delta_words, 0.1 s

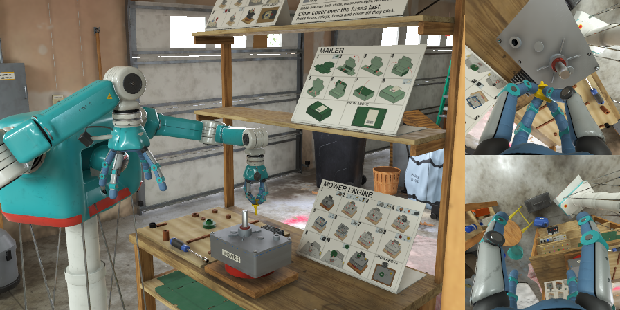R -220 270 981, 1 100 0, 32 -1 95, 126, tips 0 -73 123, 72 0 123, 0 72 123, -72 0 123. L 70 493 1551, 0 100 0, -69 0 -72, 3, tips 0 10 122, 18 0 122, 0 -7 122, -18 0 122. Base. Camera 751, 0 21 98, 100 2 0

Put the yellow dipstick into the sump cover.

R right 0i500500500r500500500 L right 36 up 13 near 44 ccw 18 close 3t500483489i479503489m500520487r522503488 B500500500
